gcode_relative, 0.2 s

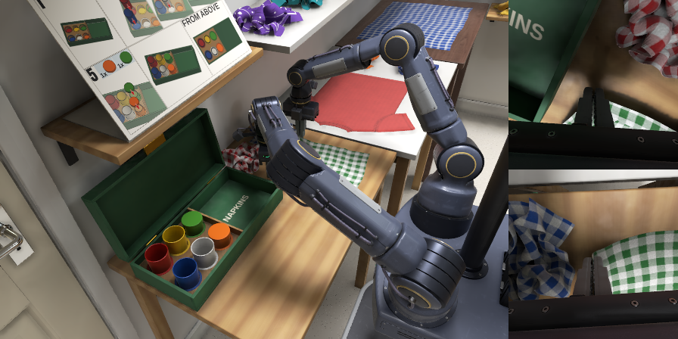R 548 -263 45, 0 0 -100, -100 -2 0, 2. L 547 -35 42, 0 0 -100, 38 -92 0, 3. Base. Camera 93 744 802, 42 -65 -64, -87 -49 -8

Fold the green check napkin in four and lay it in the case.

T1 G91 G1 X-15.9 Y-2.0 Z10.4 A0.1 B0.1 C0.5 S4.9
T2 G91 G1 X-18.0 Y-1.7 Z9.9 A0.0 B0.2 C4.8 S5.8
